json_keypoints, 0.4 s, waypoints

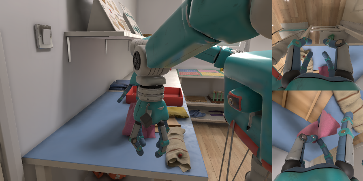R 484 -71 137, 3 1 -100, 5 100 1, 0, tips 0 -7 120, 83 0 119, 0 6 120, -84 0 118. L 424 225 120, -1 1 -100, 74 67 0, 43, tips 0 29 123, 28 0 123, 0 -28 123, -28 0 123. Base. Camera 405 646 371, 12 -96 -24, -99 -13 0
{"right": {"points": [480.1, -72.1, 257.4, 483.5, -80.9, 137.3, 484.5, -60.9, 137.5], "thumb": [0.0, -7.5, 120.3], "index": [82.7, 0.0, 119.0], "middle": [0.0, 6.0, 119.9], "ring": [-83.9, 0.0, 118.3]}, "left": {"points": [424.8, 223.8, 240.3, 447.4, 245.9, 120.3, 400.6, 203.4, 120.3], "thumb": [0.0, 28.6, 123.0], "index": [28.3, 0.0, 122.8], "middle": [0.0, -28.1, 122.9], "ring": [-28.1, 0.0, 122.8]}, "base": [0.0, 0.0, 0.000]}

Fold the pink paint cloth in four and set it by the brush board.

{"right": {"points": [482.1, -46.7, 277.6, 489.9, -56.1, 157.8, 490.9, -36.1, 158.0], "thumb": [0.0, 8.2, 109.6], "index": [84.8, 0.0, 117.0], "middle": [0.0, -16.8, 102.6], "ring": [-85.1, 0.0, 117.8]}, "left": {"points": [424.6, 224.0, 240.5, 447.5, 246.3, 120.5, 400.1, 203.2, 120.5], "thumb": [0.0, 29.1, 123.2], "index": [28.3, 0.0, 122.7], "middle": [0.0, -29.2, 122.8], "ring": [-28.4, 0.0, 122.9]}, "base": [0.1, 0.0, 0.000]}
